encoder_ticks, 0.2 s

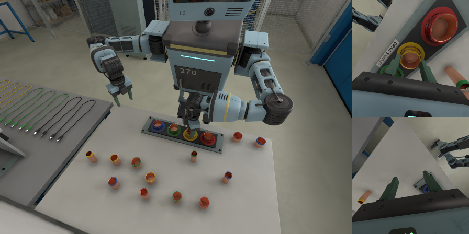R joints 104 75 -76 130 93 -96 -6, 366 -332 148, -1 0 -100, -87 49 1, 65. L joints 106 22 -97 114 81 -83 32, 383 43 47, 0 -1 -100, 87 49 0, 49. Torso joints 446. Base. Camera 876 118 727, -63 -20 -75, -30 95 0
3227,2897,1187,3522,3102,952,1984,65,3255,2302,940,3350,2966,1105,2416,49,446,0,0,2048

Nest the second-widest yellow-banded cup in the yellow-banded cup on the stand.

3227,2897,1187,3522,3102,952,1984,65,3255,2302,940,3349,2966,1104,2416,64,446,0,0,2048
